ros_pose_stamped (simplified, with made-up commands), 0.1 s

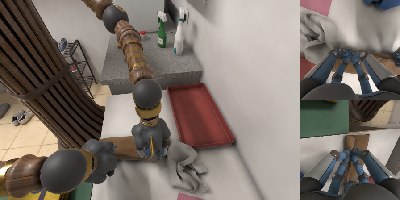R 581 -316 871, -17 39 -91, 38 88 30, 3, tips 0 -10 180, 13 1 181, 1 13 180, -10 0 180. L 746 -249 876, 8 -18 -98, -35 -93 14, 2, tips 0 10 180, 14 -1 180, 0 -12 180, -14 -1 180. Base. Camera 834 -444 1419, -26 62 -74, 94 33 -5
right_pose: {position: {x: 0.5807, y: -0.3163, z: 0.8712}, orientation: {x: -0.173, y: -0.961, z: -0.179, w: 0.123}}
right_gripper: {position: 0.0032}
right_thumb: {thumb_x: 0.0000, thumb_y: -0.0102, thumb_z: 0.1798}
right_index: {index_x: 0.0130, index_y: 0.0008, index_z: 0.1806}
right_middle: {middle_x: 0.0014, middle_y: 0.0127, middle_z: 0.1804}
right_ring: {ring_x: -0.0098, ring_y: -0.0002, ring_z: 0.1798}
left_pose: {position: {x: 0.7463, y: -0.2492, z: 0.8765}, orientation: {x: 0.980, y: -0.176, z: 0.056, w: 0.081}}
left_gripper: {position: 0.0020}
left_thumb: {thumb_x: 0.0000, thumb_y: 0.0097, thumb_z: 0.1804}
left_index: {index_x: 0.0137, index_y: -0.0007, index_z: 0.1803}
left_middle: {middle_x: 0.0002, middle_y: -0.0119, middle_z: 0.1805}
left_ring: {ring_x: -0.0140, ring_y: -0.0010, ring_z: 0.1800}
base: {forward: 0.0000, left: 0.0000, turn_left: 0.000}

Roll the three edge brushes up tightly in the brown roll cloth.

right_pose: {position: {x: 0.5818, y: -0.3174, z: 0.8695}, orientation: {x: -0.173, y: -0.962, z: -0.173, w: 0.118}}
right_gripper: {position: 0.0000}
right_thumb: {thumb_x: 0.0000, thumb_y: 0.0126, thumb_z: 0.1653}
right_index: {index_x: -0.0210, index_y: -0.0004, index_z: 0.1572}
right_middle: {middle_x: -0.0005, middle_y: -0.0206, middle_z: 0.1577}
right_ring: {ring_x: 0.0212, ring_y: -0.0001, ring_z: 0.1572}
left_pose: {position: {x: 0.7464, y: -0.2493, z: 0.8741}, orientation: {x: 0.980, y: -0.176, z: 0.056, w: 0.081}}
left_gripper: {position: 0.0000}
left_thumb: {thumb_x: 0.0000, thumb_y: -0.0144, thumb_z: 0.1651}
left_index: {index_x: -0.0203, index_y: 0.0005, index_z: 0.1577}
left_middle: {middle_x: 0.0002, middle_y: 0.0214, middle_z: 0.1570}
left_ring: {ring_x: 0.0194, ring_y: 0.0000, ring_z: 0.1577}
